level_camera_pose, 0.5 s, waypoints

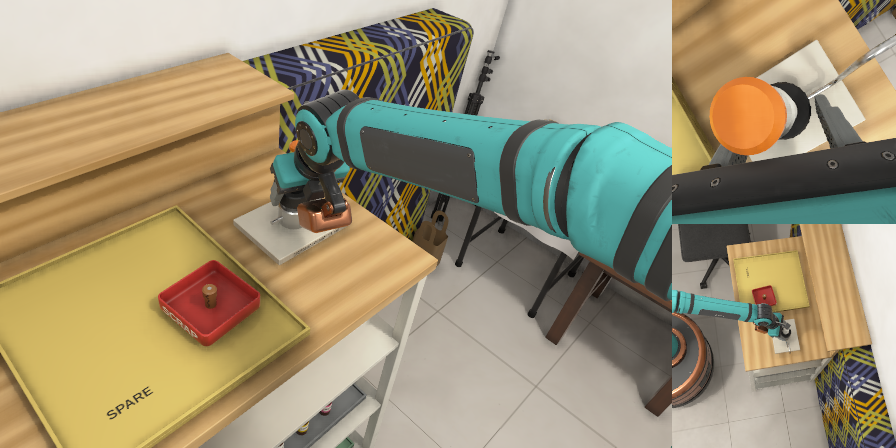R -13 559 717, -21 87 44, 91 0 42, 66. Camera 1438, 6 65 75, 100 -10 0
R497640429479587544591500542066

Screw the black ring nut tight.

R495640430515587546595500470044
